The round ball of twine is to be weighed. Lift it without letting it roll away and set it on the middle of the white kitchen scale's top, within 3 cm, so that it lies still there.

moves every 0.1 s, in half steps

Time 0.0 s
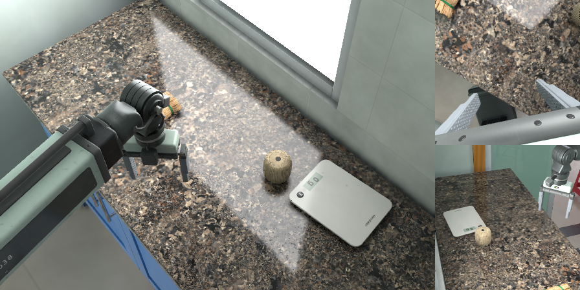C553 R458747418500600499600500491110e443680399

hold
R500504500
R500518500e500518500
R500534500e500534500
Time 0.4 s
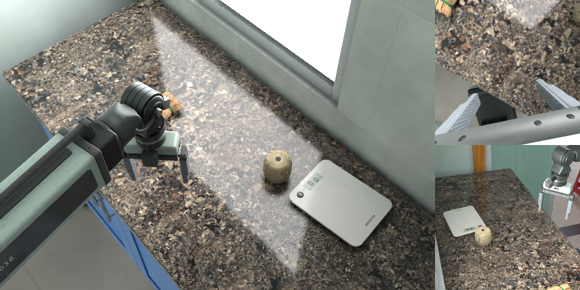C553 R458749418500600499600500491110e443681399

R500548500e500542500
R500558500e500546500
R500558500e500546500
R500558500e500544500
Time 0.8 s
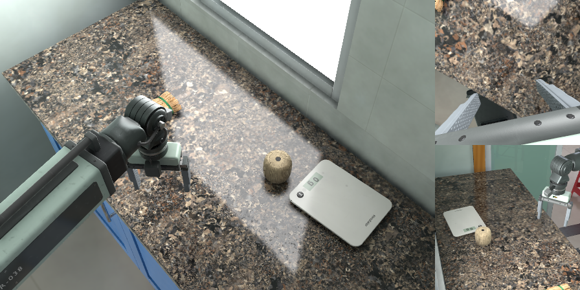C553 R458758418500600499600500491110e443691399

R500558500e500544500
R500552500e500544500
R500538500e500538500
hold
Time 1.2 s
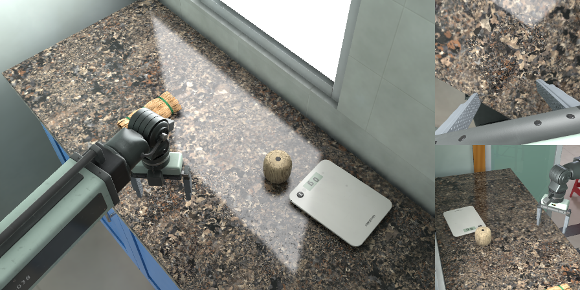C553 R458768418500600499600500491110e443700399

hold
hold
hold
hold
R520500507500492500500
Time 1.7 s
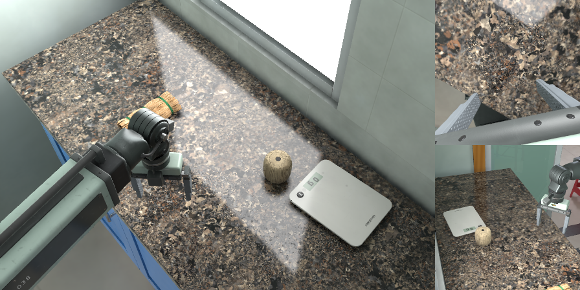C553 R459768418500600499600500492110e443701399

R544500517500484500500
R570500529500476500500
R587500537500468500500
R598500540500466500500
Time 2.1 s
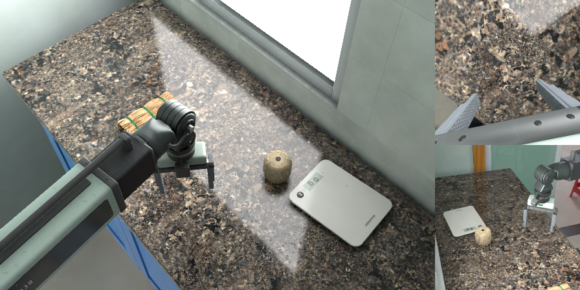C553 R474768424499600499599501512110e456701405

R599500542501466498500
R598500540501464498500
R596500539500464497500
R598500540500464497500
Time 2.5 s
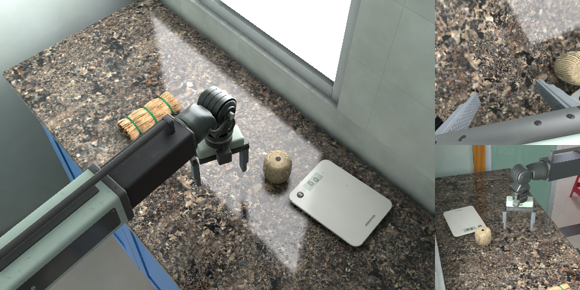C553 R493768431499600499594501534110e476701414

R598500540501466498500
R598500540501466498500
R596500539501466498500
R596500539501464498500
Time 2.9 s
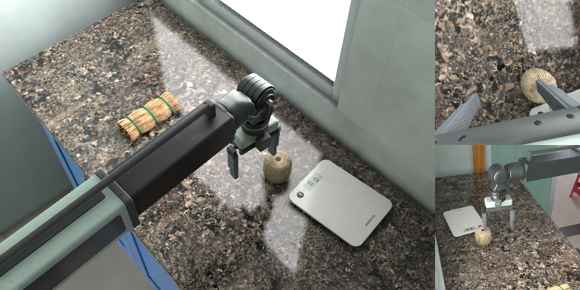C553 R516768440499600499580501560110e496701423

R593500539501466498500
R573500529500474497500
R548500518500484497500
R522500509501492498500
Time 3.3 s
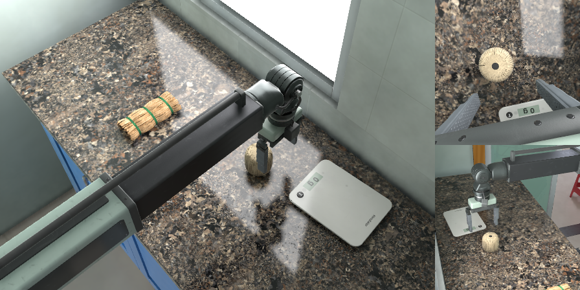C553 R530768446500600499568501573110e511701430

hold
hold
hold
R466500515
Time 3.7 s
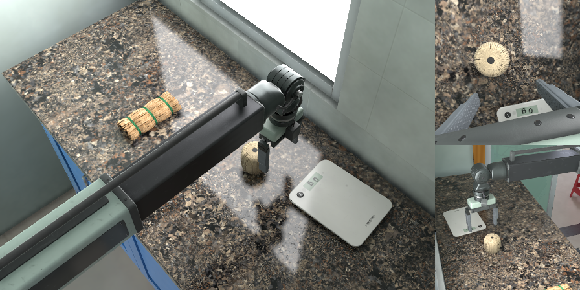C553 R530768446500600499568500573110e511701430

R434500533
R426498536
R440500529
R466500515
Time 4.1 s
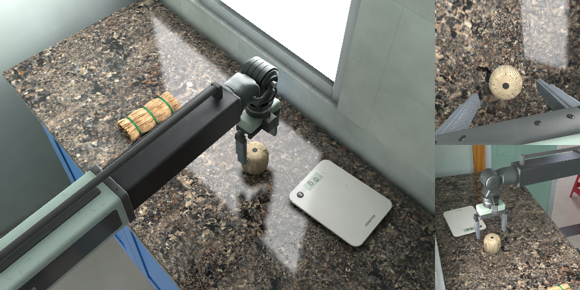C553 R517768452501600499568500573110e499701436

R486500507
hold
hold
R500502500
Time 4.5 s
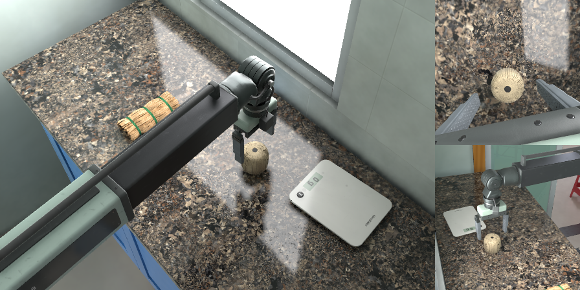C553 R516768453500600499568500573110e497701436

R501514498e500516500
R501532498e500532500
R500548500e500542500
R500558500e500546500
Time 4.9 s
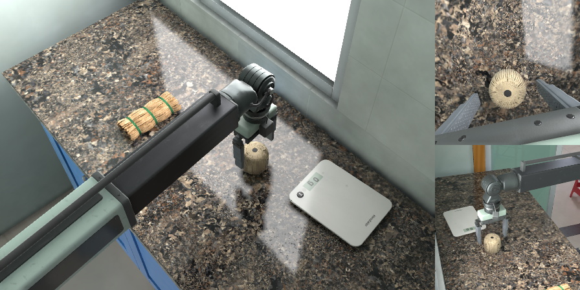C553 R516775453500600499568500573110e498707436

R500556500e500546500
R500558500e500544500
R500556500e500544500
R500548500e500544500
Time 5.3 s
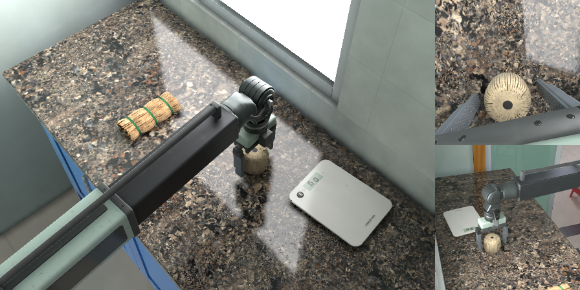C553 R516785453500600499568500573110e498717436

R500532500e500532500
hold
hold
hold
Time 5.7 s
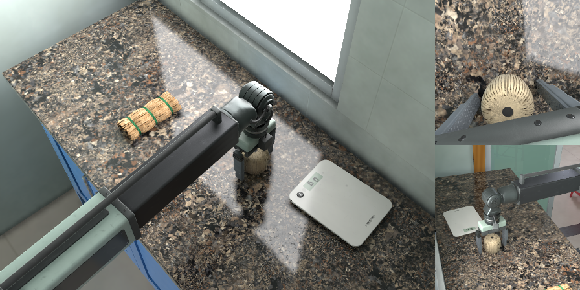C553 R516788453500600499568500573110e498721436

hold
hold
R500500500500500500460
hold
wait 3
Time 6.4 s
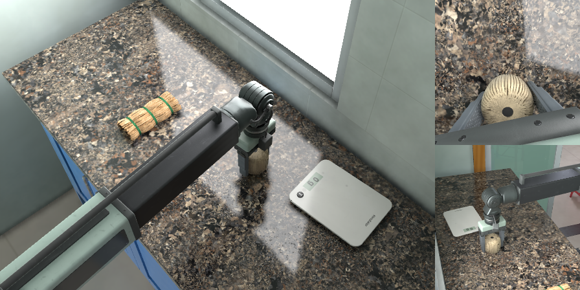C553 R516788453500600499568500573072e498721436

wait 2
R500500500500500500497
R500500500500500500497
R500500500500500500497
hold
R500496500
R500482500e500482500
R498464499e500466500
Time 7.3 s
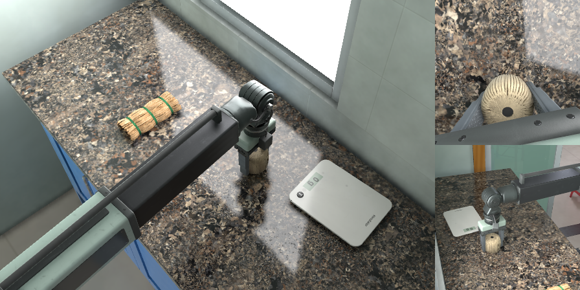C553 R516786453500600499568500573072e498719436

R498454499e500456500
R500454500e500456500
R500466500e502466501
R500484500
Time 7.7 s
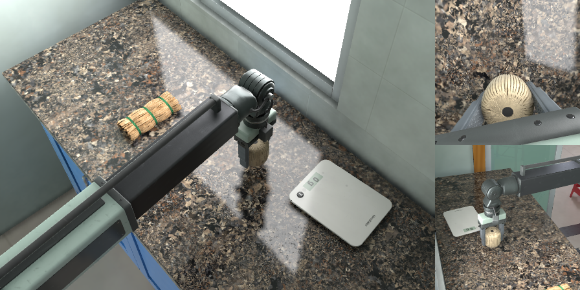C553 R516778453500600499568500573072e497710436

hold
hold
R518498489
R538498478
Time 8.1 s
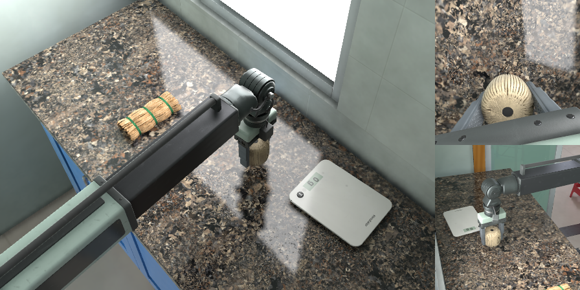C553 R517777453500600499568500573072e499710436

R563498465
R578500457
R586500450
R586500450
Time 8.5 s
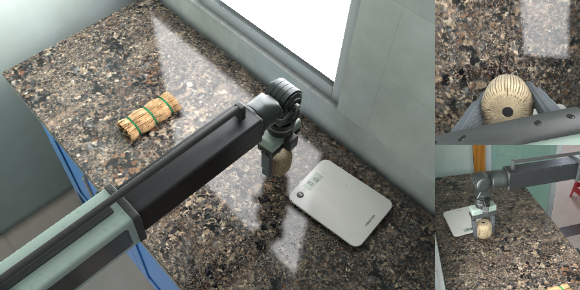C553 R532777443500600499568501573072e513710428

R585500452
R586500450
R587500449
R586500450
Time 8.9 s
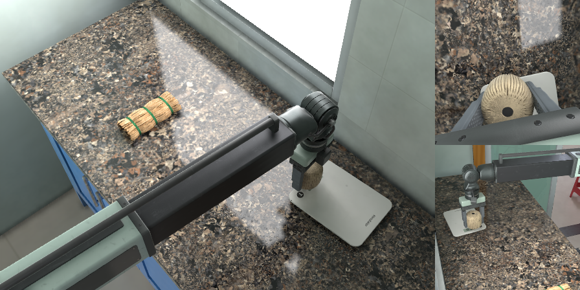C553 R550777433500600499568501573072e530710419

R585500452
R581500454
R566500462
R541500475
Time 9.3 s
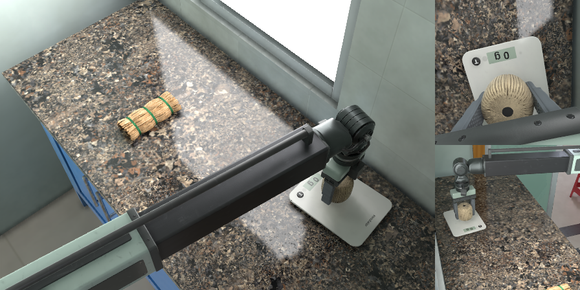C553 R567777423499600499568501573072e545710411

R518500489
R505500497
hold
hold
